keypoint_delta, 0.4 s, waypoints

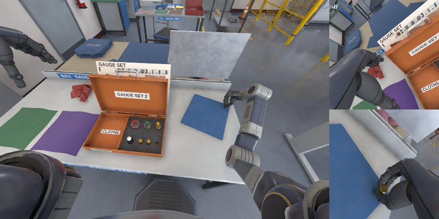R 403 562 484, 0 100 1, 2 -1 100, 12, tips 15 33 124, 23 60 126, 6 61 125, -10 42 56, -22 42 51. L -367 192 293, 0 100 0, -9 0 -100, 96, tips 15 12 123, 21 -106 124, 4 -106 125, -13 -107 122, -28 -104 102. Base. Head 5 52. Camera 606, 0 79 61, 100 0 0

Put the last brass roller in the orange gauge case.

R500470500500500512500500488t500511497i499494498m500497499r500501499l500500500 L500500500499501499499500499 B500500500 E501498
